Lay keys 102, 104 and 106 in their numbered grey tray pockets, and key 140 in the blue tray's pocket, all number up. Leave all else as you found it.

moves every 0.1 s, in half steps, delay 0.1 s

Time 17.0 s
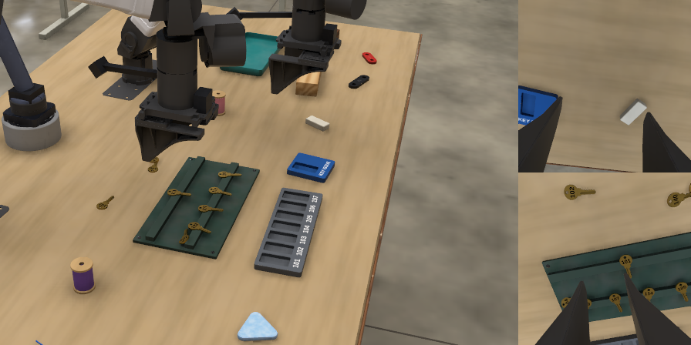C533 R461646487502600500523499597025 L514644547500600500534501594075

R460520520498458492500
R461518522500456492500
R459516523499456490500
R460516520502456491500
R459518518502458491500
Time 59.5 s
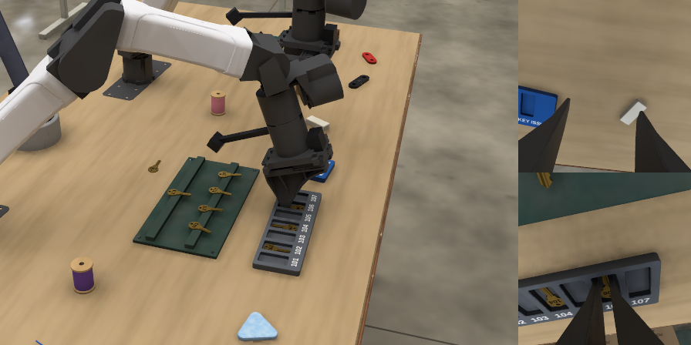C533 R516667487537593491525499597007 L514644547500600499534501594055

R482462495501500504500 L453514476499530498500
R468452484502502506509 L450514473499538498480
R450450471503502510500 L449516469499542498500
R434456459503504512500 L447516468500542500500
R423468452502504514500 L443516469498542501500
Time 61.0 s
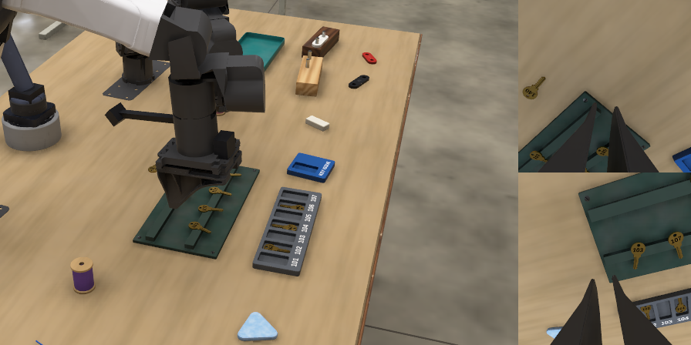C533 R474649459510599496533500594016 L477656527500600497597501525016

L447518474498544501500
L448518473500544500500
L452520472500542500500
R498498501 L453524476498540501500
L458528479498538501500
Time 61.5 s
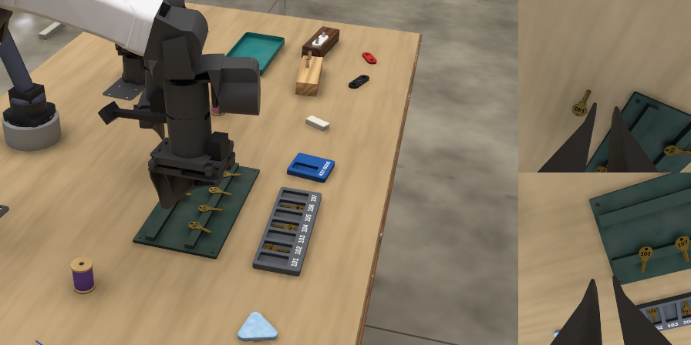C533 R472649458509600497534500594016 L465660521498600497600501490016

L471524486500530500500
L485516492500520500500
L494508495
hold
hold
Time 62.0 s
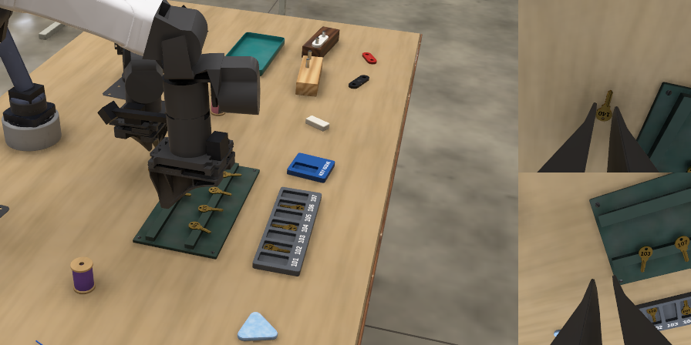C533 R472649458509600497534500594016 L460664518498600496596501473016

hold
L501512498501502502500
L503522495
L503528495499502502500
L503526495
L503520497
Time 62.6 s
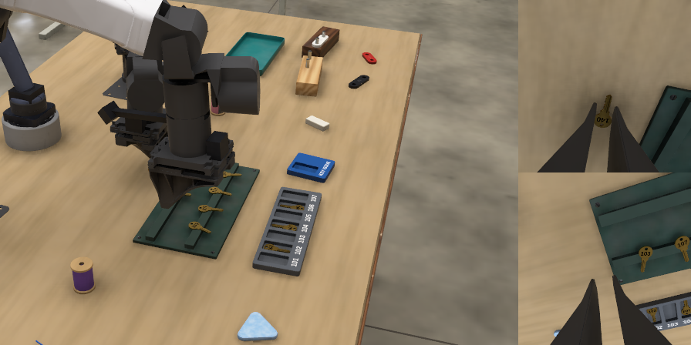C533 R472649458509600497534500594016 L460668518497600496596502472016

L501514498
hold
hold
hold
L500502500500500500490
hold
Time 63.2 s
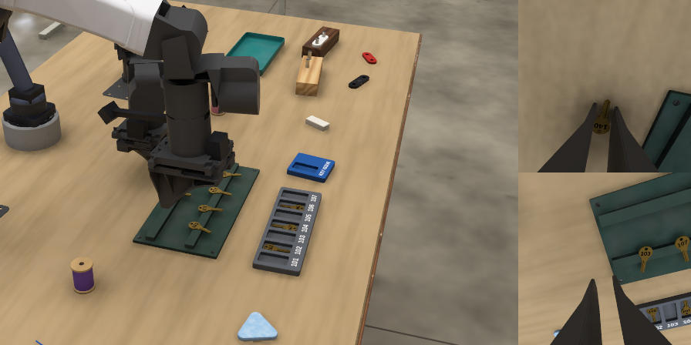C533 R472649458509600497534500594016 L461670517497600496596502472016

hold
hold
L498496501
L501486502501500502497
L509470502501494502500
L521456500498486501500
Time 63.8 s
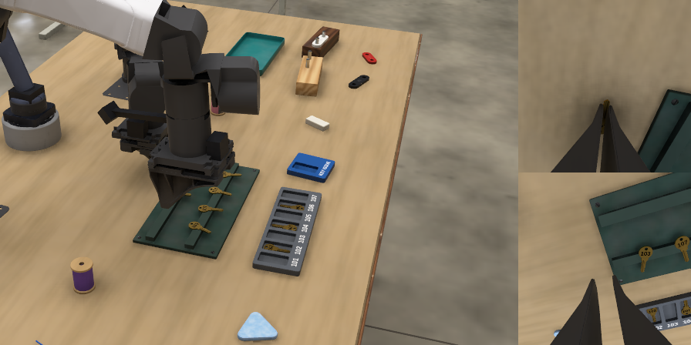C533 R472649458509600497534500594016 L461669517497600496596502472005

L537456498496474501506
L551468497494466502500
L562478498494460500500
L566486499496456499500
L571492500496454499500
